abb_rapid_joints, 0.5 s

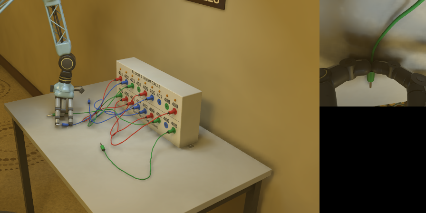R joints -34 53 -14 125 -139 -21 -100, 458 167 3, -21 -5 -98, -9 -99 7, 0, tips 0 -15 155, 30 124 157, 0 7 158, -30 114 166. Torso joints 663. Base. Camera 137 -1589 888, 40 81 -43, 90 -43 3
MoveAbsJ [-34.1,52.6,-13.8,124.8,-139.4,-20.7,-100.3], vmax, fine, tool0;
g_MoveTo 0.0;
Set_thumb [0.0,-14.9,155.5];
Set_index [30.3,124.2,157.4];
Set_middle [0.0,7.5,158.3];
Set_ring [-30.3,114.2,165.6];
Set_torso [662.7];
Set_base [0.0,0.0,0.0];

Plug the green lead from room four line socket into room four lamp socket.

MoveAbsJ [-33.4,52.8,-13.2,124.7,-139.1,-20.7,-100.9], vmax, fine, tool0;
Set_thumb [0.0,-12.7,156.6];
Set_index [30.3,115.1,164.5];
Set_middle [0.0,4.6,157.6];
Set_ring [-30.3,110.0,167.6];
Set_base [0.1,0.0,0.0];
